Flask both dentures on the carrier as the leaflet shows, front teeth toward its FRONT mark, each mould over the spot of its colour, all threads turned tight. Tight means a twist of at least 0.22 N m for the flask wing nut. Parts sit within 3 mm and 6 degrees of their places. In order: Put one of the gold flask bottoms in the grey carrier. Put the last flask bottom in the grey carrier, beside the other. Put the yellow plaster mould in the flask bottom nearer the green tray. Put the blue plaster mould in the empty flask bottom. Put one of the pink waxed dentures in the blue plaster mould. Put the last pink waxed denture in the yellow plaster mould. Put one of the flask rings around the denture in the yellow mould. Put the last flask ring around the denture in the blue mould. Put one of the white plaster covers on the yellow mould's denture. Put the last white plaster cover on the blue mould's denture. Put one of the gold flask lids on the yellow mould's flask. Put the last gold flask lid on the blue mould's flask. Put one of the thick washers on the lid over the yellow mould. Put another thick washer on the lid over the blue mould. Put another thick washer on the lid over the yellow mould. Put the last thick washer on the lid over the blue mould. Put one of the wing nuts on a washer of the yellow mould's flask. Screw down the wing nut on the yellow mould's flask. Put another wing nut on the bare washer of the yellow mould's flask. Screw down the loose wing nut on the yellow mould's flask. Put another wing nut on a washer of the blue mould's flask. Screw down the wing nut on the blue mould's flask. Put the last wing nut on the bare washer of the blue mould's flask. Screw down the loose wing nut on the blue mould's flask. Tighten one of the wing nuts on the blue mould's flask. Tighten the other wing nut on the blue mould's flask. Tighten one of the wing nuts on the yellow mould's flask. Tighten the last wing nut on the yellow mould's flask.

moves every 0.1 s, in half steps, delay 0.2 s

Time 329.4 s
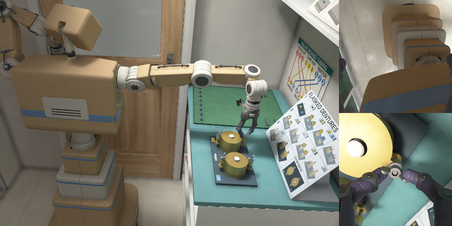C535 R596695502500600499589500546019t500481646i500517646e542633523 L371677579500600500600500494126t500575646i500426647e316596591

Ri500490497
Rt500508498i500491497
hold
R496496499502512500500t500507498i500492497
R496498499502522500500t500506498i500493498
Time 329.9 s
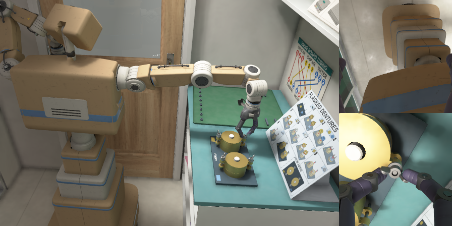C535 R596695502500600499593500538019t500481646i500517647e542634524 L371677579500600500600500494126t500575646i500426647e316596591

R496498499500526498500t500505498i500494498
R496498499500520498500i500495498
hold
R496498499500508500500t500507498i500493498
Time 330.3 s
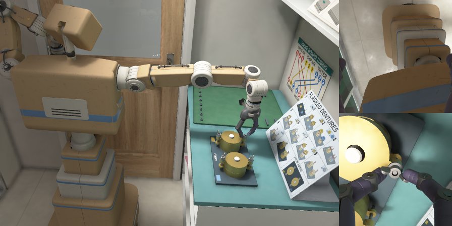C535 R596695502500600500595500530020t500481646i500518647e542634524 L371677579500600500600500494126t500575646i500426647e316596591

Rt500509497i500489496
Rt500511496i500486495
R498496500500510500500
R498496500500518500500
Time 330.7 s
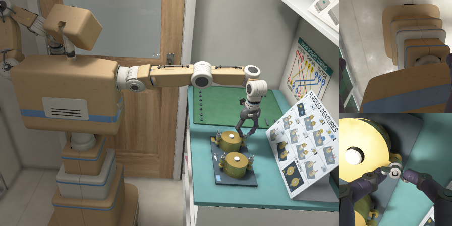C535 R596695502500600500596500527020t500481646i500518647e542634524 L371677579500600500600500494126t500575646i500426647e316596591

R496496499500522500500
R496496499500518498500
hold
hold
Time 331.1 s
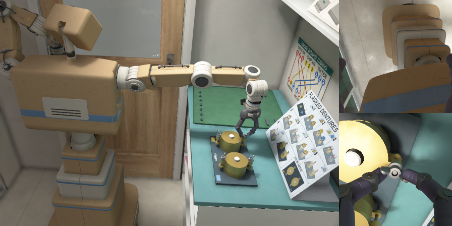C535 R596695502500600500598500520019t500481646i500517646e542635524 L371677579500600500600500494126t500575646i500426647e316596591

R496496499500516500500t500510497i500488496
R496496499500526500500
R496496499500522500500
Rt500509497i500489496
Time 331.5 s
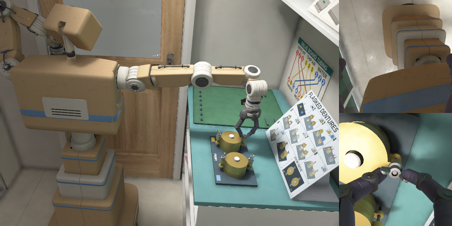C535 R596695502500600500599500517019t500481646i500517646e542635524 L371677579500600500600500494126t500575646i500426647e316596591

hold
Rt500508498i500491497
R496498499500508500500
R496498499500516500500
R496498499500524500500t500507498i500492498
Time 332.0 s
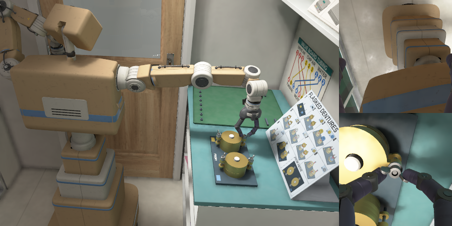C535 R596695502500600500599500510020t500481647i500517647e542635524 L371677579500600500600500494126t500575646i500426647e316596591

R496498499500522498500t500506498i500493498
Rt500505498i500494498
R498498500500508500500i500495498
Rt500504499i500496499
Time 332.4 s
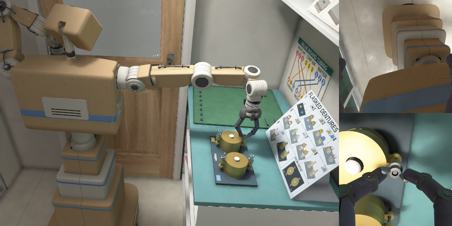C535 R596695502500600500600500502020t500481647i500518647e542636524 L371677579500600500600500494126t500575646i500426647e316596591

Rt500505498i500495498
Rt500508497i500491497
R496498499500518500500
R496498499500526500500t500509497i500489496
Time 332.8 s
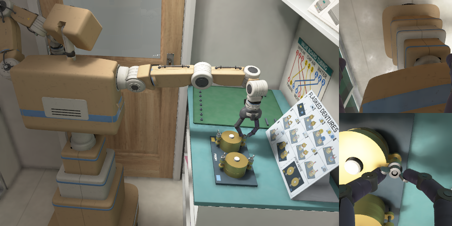C535 R596695502500600500600500502021t500480647i500518647e542636524 L371677579500600500600500494126t500575646i500426647e316596591

R496496499500522498500t500511496i500487495
Rt500512496i500486495
hold
hold
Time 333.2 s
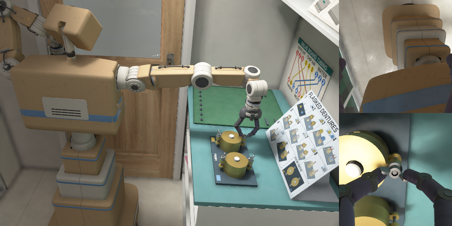C535 R596695502500600500600500494020t500480646i500517647e542636524 L371677579500600500600500494126t500575646i500426647e316596591

R496498499500516500500
R496498499500522500500
R496496499500520500500
hold
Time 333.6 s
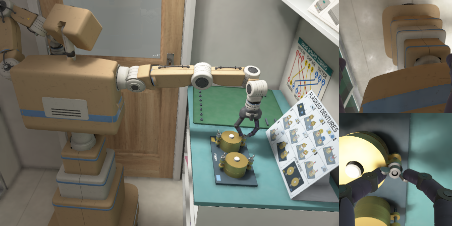C535 R596695502500600500600500490021t500480646i500518647e542636524 L371677579500600500600500494126t500575646i500426647e316596591

hold
R496498499500504500500
R496498499500494500500e501508502
R496498499500490498500t500511496i500487495
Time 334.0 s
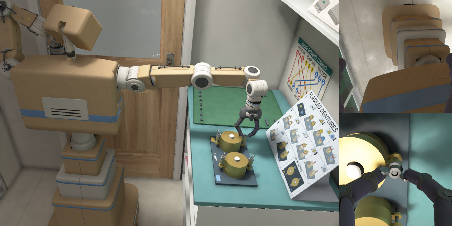C535 R596695502500600500600500492021t500480646i500518647e542636524 L371677579500600500600500494126t500575646i500426647e316596591

R496494499500490498500
R496474499500496500500t500509497i500489496
R495452495500500500500
R487442470500498498500
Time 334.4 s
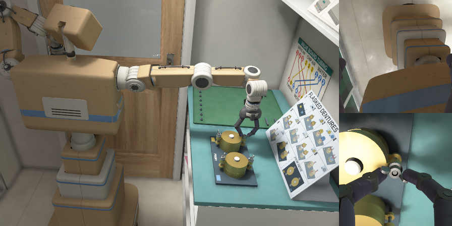C535 R596695502500600500600500502019t500481646i500517646e542636524 L371677579500600500600500494126t500575646i500426647e316596591

R474450440500492500500t500505499i500493498
R467474418500484500500t500494502i500508503
R467494409500480500500
R469502410498480500500
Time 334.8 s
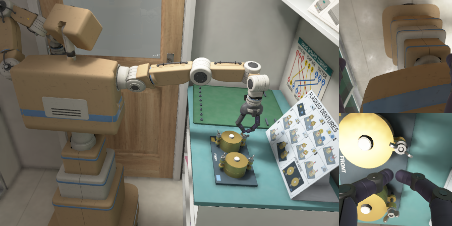C535 R593685494500600500600500506002t500489644i500508643e540629520 L371677579500600500600500494126t500575646i500426647e316596591

R477500443498488501500
R489496479
hold
hold
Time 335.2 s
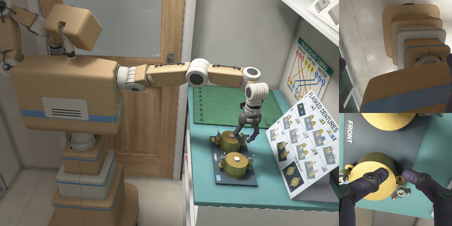C535 R588686479500600500598500517017t500483646i500517647e536625510 L371677579500600500600500494126t500575646i500426647e316596591

R498498500
hold
hold
R492498490500498500500
R487498476500496498500
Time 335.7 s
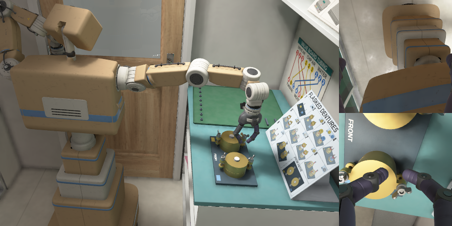C535 R589686479500600500598500517017t500483646i500517647e536625510 L371677579500600500600500494126t500575646i500426647e316596591

R482496465500492498500
R482496458500490500500
R485498467500478500500
R492498484500456500500
